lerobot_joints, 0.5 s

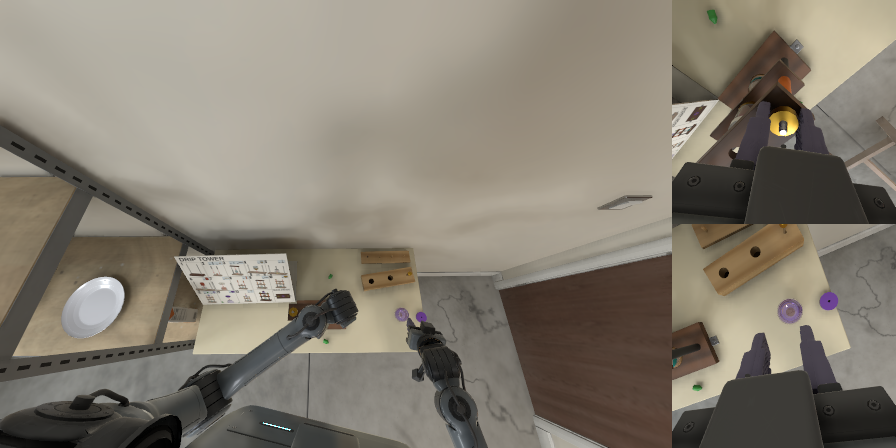R joints -42 22 -11 124 2 -55 23, 268 -250 268, 42 0 -91, 0 -100 0, 33. L joints -9 7 -44 105 -10 -94 9, 261 4 263, 0 0 -100, -71 -71 0, 29. Torso joints 734. Base. Head 11 66. Camera 219 11 1084, 40 8 -91, 19 -98 0
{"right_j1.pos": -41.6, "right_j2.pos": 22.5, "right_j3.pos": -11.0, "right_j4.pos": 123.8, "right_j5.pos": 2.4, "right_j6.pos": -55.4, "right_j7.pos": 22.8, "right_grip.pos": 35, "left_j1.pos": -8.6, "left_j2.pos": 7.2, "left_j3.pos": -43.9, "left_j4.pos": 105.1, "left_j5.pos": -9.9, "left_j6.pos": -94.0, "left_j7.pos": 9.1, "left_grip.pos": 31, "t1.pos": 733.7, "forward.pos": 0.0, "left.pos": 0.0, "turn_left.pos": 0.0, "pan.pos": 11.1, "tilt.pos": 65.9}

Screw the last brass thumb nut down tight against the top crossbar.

{"right_j1.pos": -41.6, "right_j2.pos": 22.4, "right_j3.pos": -11.1, "right_j4.pos": 123.8, "right_j5.pos": 2.5, "right_j6.pos": -55.4, "right_j7.pos": 22.7, "right_grip.pos": 35, "left_j1.pos": -9.4, "left_j2.pos": 3.8, "left_j3.pos": -36.8, "left_j4.pos": 103.6, "left_j5.pos": -35.8, "left_j6.pos": -95.1, "left_j7.pos": -33.0, "left_grip.pos": 0, "t1.pos": 733.8, "forward.pos": 0.0, "left.pos": -0.2, "turn_left.pos": 0.0, "pan.pos": 11.0, "tilt.pos": 65.9}
